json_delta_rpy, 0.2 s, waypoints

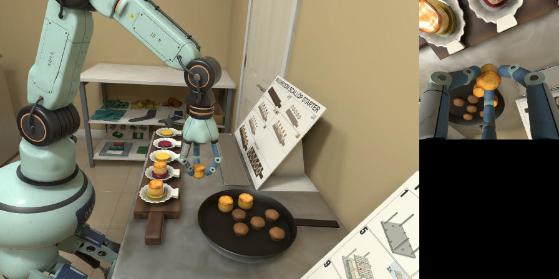R 394 -110 90, 0 -1 -100, 77 64 0, 33, tips 0 -24 146, 21 12 147, -22 12 146. Base. Camera 385 -740 466, 5 91 -42, 100 -2 7

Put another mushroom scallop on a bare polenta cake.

{"arm": {"position": {"x": -30.2, "y": 42.0, "z": 1.0}, "rotation": {"roll": 0.5, "pitch": 0.1, "yaw": -2.5}, "grip": 0.13, "thumb": {"thumb_x": 0.0, "thumb_y": 4.2, "thumb_z": -1.4}, "index": {"index_x": -6.0, "index_y": -3.5, "index_z": -2.5}, "middle": {"middle_x": 6.5, "middle_y": -3.4, "middle_z": -2.0}}, "base": {"forward": -0.2, "left": 0.2, "turn_left": 0.0}}
